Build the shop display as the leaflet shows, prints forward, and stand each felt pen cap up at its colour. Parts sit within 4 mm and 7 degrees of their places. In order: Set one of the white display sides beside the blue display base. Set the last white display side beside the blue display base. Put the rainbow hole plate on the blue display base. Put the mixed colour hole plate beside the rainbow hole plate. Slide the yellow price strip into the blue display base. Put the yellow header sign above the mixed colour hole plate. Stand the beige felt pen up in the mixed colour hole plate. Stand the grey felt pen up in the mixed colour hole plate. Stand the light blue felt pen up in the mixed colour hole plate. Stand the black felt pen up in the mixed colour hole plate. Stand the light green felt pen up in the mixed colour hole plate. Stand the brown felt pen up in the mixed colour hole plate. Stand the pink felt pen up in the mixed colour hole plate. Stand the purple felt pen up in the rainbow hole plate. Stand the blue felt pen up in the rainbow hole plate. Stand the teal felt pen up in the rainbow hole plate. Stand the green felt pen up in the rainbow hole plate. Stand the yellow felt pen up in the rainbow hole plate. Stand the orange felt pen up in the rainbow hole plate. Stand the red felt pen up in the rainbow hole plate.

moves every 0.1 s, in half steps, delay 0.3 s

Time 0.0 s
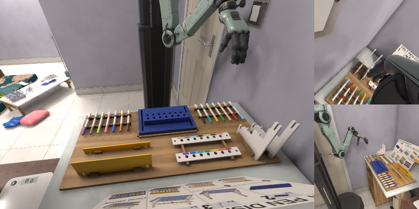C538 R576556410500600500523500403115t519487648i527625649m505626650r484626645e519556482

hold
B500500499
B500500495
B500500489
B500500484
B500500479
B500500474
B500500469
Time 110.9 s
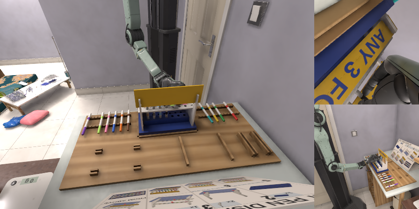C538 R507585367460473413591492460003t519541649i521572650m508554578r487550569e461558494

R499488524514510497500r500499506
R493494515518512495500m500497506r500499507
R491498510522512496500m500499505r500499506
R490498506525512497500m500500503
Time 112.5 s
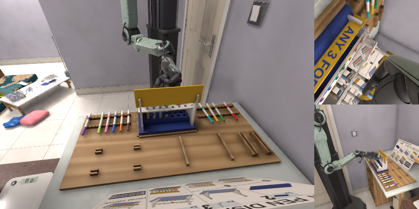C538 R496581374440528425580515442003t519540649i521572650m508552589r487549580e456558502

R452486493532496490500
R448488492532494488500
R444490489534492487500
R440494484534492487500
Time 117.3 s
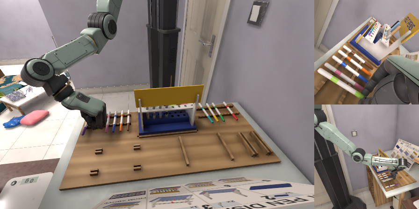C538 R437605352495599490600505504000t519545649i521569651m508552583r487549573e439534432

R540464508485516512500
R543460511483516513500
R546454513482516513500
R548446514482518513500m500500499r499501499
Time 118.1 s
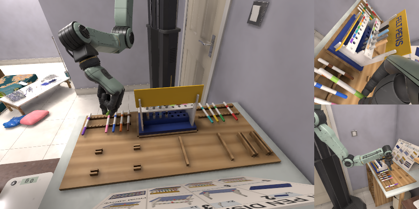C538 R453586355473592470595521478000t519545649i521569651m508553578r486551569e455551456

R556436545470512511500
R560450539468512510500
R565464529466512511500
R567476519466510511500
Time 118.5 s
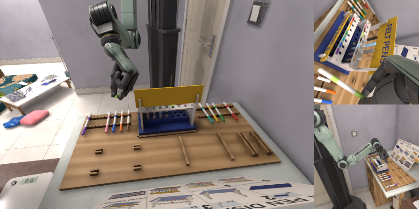C538 R464570363460580456590523462000t519545649i521569651m508553578r486551569e461556473

R569486512465508509500
R569492508465506509500
R569496508464504512500
R567498507463502510500
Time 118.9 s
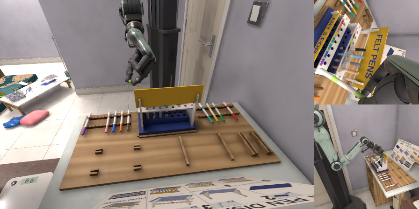C538 R478562368450564441584519449000t519545649i521569651m508553578r486551569e463558488

R567498507464500507500
R562500506467498508500
R557502504467498508500
R550502502469498508500
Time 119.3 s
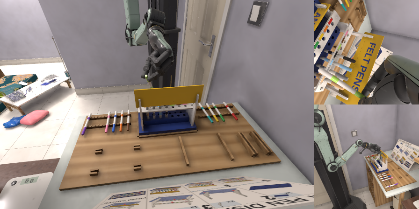C538 R492560369444543429581510442000t519545649i521569651m508553578r486551569e460558496

R545500500469498508500
R539500496469498508500
R534500493471498509500
R529504491474498510500
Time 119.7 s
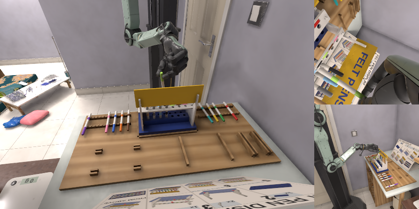C538 R504559369442521421581501441000t519545649i521569651m508553578r486551569e459558497

R522512491476500509500
R517522494483498506500
R510528498491498504500
R502520499
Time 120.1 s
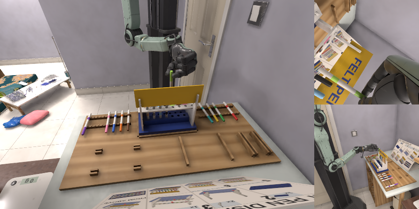C538 R511558368442500418581493442000t519545649i521569651m508553578r486551569e461558494

R500506500
hold
hold
hold
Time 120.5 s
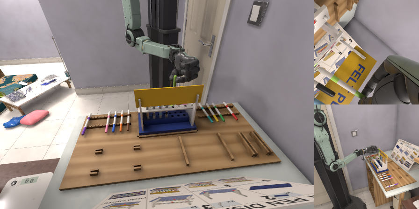C538 R513563367443493418582492443000t519545649i521569651m508553578r486551569e462558494

R498506501
R497514499
R497514499
R500512500
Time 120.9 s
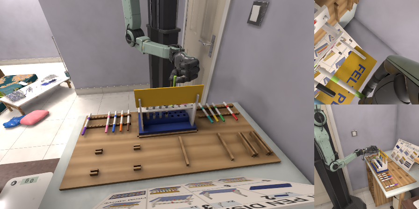C538 R513563367443493418582492443000t519545649i521569651m508553578r486551569e462558494

R500510500
R500508500
hold
R500502500
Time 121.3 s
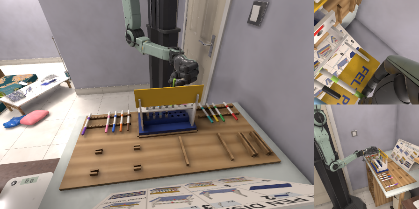C538 R513566367443493418582492443000t519545649i521569651m508553578r486551569e462558494

hold
hold
R500528500
R501554502498500501500
R501556502
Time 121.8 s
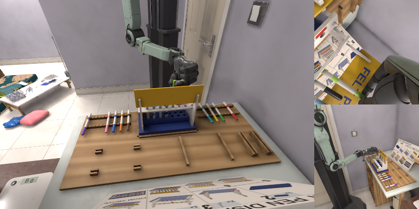C538 R513567367443493418582492443000t519545649i521569651m508553578r486551569e462558493

R500546500t501506498i501493498
R500534500t500502499i500498499
R500522500t500499500i500501500
R500510500
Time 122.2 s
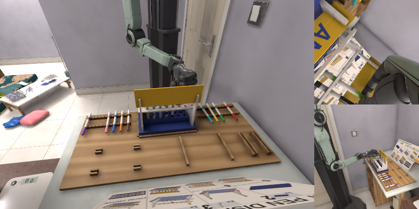C538 R513579367443492418582491444000t519544649i521569651m508553578r486551569e464558492

R500504500t500499500i500501500
Ri500501500
Rt500497500i499503500
Rt500496500i499504500
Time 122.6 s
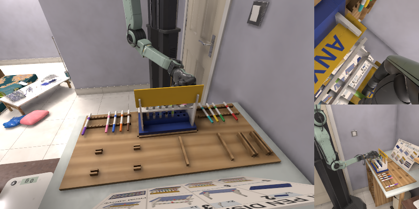C538 R513581367443492418582491444000t519543649i521570651m508553578r486551569e464558491

Rm500500502r500499502
Rt501499500i500501500m500498504r500498505
R504496511502500499500i500499500m500497506r501498508
R515490528m500497505
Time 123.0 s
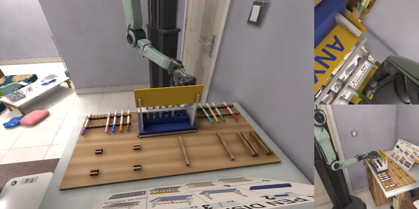C538 R513581367443493418582491443005t519539649i521574651m508553578r486551569e464558491

R512488536510500498500t500501499m500499504r500499505
R497490531520500497500m500500503
R484494519526500494500m500500503r500500502
R475498512528498494500m500501502
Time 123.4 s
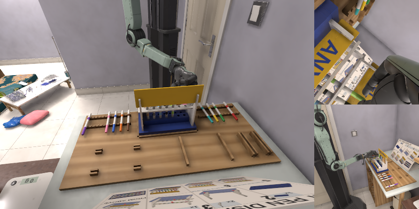C538 R515579372443496418582493443003t520540649i521573651m508550584r487549577e462558494

R472498504529496493500m500501502
R472498500528496494500
R470500499528498494500m500501502
R469502497528498494500
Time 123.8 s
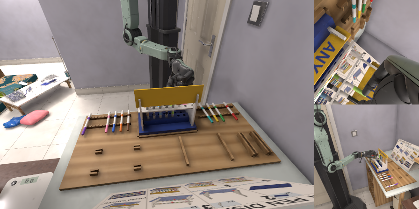C538 R511579375444516418583501444002t520540648i521573651m508551587r487549579e457558499

R466504496528496494500m500501502
R464504497525496493500m500501501
R463504497525494493500
R463506497525494493500
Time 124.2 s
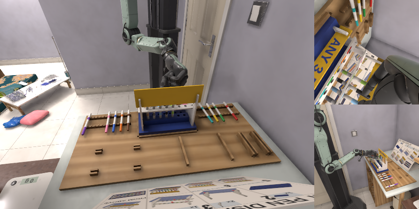C538 R504581375448535422584509447003t520540648i521573651m508552589r487549579e456557502

R460506496526492490500
R457506495526492490500
R452506497525490488500
R448508499525488488500
